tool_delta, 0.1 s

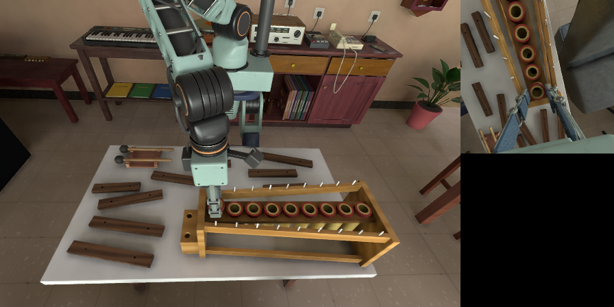R -11 444 285, 6 100 1, 4 1 -100, 39. Base. Camera 1376, 4 71 71, 100 -5 0

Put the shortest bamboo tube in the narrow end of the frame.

R499500514500500500491 B500500500
